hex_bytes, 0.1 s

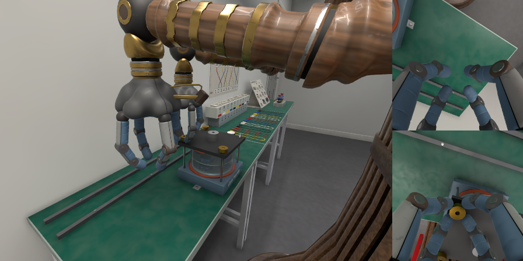R -40 232 584, 0 100 0, 88 0 47, 29, tips 0 -25 178, 25 -1 179, 0 24 178, -24 0 179. L -97 201 366, 0 100 1, 66 0 -75, 38, tips 0 29 179, 29 -1 179, 0 -29 179, -29 0 179. Camera 1205, 0 34 94, 100 -1 0

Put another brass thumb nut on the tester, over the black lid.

7FA8017AF800800800D298008008008008008008007EF8008008008008977C38017FE7FB60CCD1800800800800800800800800800800800800
